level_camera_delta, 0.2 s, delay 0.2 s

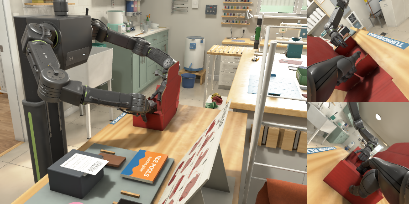R -18 482 1136, 14 91 40, 29 -42 86, 28, tips 13 17 104, 20 58 105, 5 58 104, -8 34 49, -19 34 46. L 50 496 1341, -3 100 -1, 32 2 95, 0, tips 54 -80 67, 19 -42 60, 5 -42 62, -10 -39 58, -24 -38 51. Base. Camera 535, 1 34 94, 100 -2 0

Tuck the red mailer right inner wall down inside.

R503516505500500500512t499496500i500506501m500506501r500500504l500500502 L500511502502500501500t500500500i499501501m500500501r500500501l500500500 B500500500
